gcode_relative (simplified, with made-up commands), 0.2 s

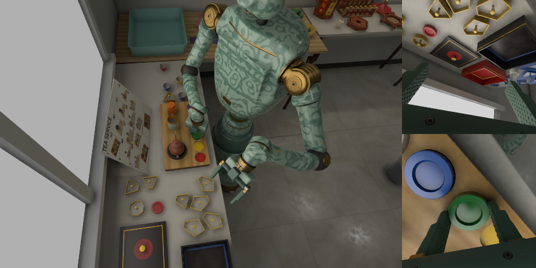R 309 -28 39, 0 0 -100, -51 86 0, 54. L 466 331 270, 64 0 -77, -1 100 0, 110. Base. Camera 728 472 1095, -35 -39 -85, -79 62 4

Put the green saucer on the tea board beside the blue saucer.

T1 G91 G1 X0.0 Y0.0 Z0.0 A0.0 B0.0 C0.0 S66.2
